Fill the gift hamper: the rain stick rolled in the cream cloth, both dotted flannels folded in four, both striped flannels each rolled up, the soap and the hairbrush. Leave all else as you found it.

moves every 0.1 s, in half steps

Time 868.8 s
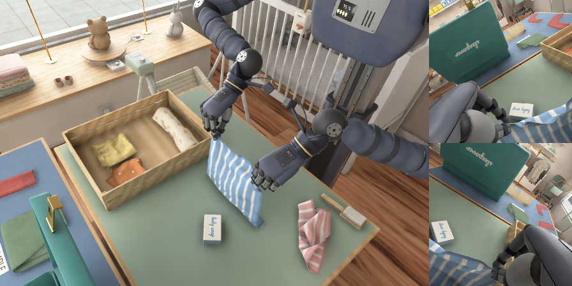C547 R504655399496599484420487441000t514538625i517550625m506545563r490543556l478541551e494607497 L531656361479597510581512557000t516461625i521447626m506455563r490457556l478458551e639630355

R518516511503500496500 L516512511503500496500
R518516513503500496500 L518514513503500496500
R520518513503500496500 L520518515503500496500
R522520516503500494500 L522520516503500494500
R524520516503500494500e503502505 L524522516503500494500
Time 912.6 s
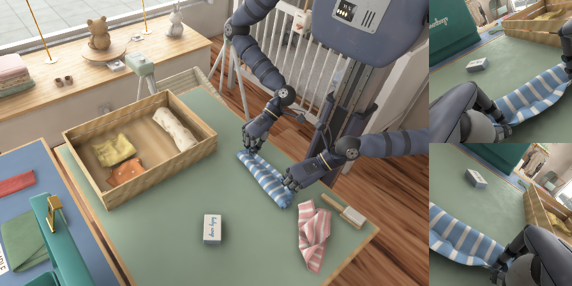C547 R537697423491598483418483446000t515534624i517548624m506545563r490543556l478542551e521627509 L561697392473595517587516547000t516464625i517450625m506455565r490458558l478459553e672632388

R508504503503500494500 L509504506503500494500
R507504505503500494500 L509504508503500494500
R505504505503500494500 L509504506503500494500
R506504503 L507504505503500496500
R506502501501500496500 L506502503503500496500
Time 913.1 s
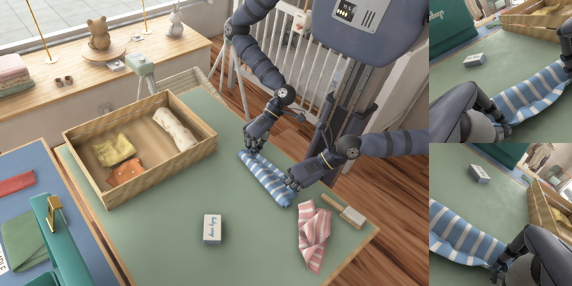C547 R539698424495599485417488445000t515534624i517548625m506545563r490543556l478542551e521627509 L563698393477595520587512547000t516464625i517450625m506455565r490458558l478459553e672631387

R504502501 L504502503
hold
hold
L502500500
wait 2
Rt501511496i502491496m500500502r500500502l501499501 Lt500493498i501503499m500501502r500501501l501501501
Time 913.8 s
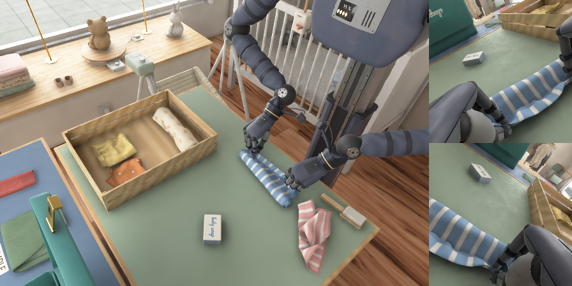C547 R539698424496599485417489445000t515534624i517548625m506545563r490543556l478542551e521627510 L564698394478595520588511547000t516464625i517450625m506455565r490458558l478459553e672631387

Rt500502499i499505500m500499507r500499504l501499504 Lt499501499i499493501m500501505r500502504l501501504
Rt500495500i498516501m500500508r500498508l500499505 Lt500507499i498482502m500500506r500500504l501502505
Rt500493501i497517501m500500506r500499505l500499504 Lt500508499i498484500m500500506r500500504l500500504
Rt500493501m500500505 Li498487499m500500505r500499503l500500503
Ri499505500r500500502l500500502 Lt500503500i500496498r500500502l500500502
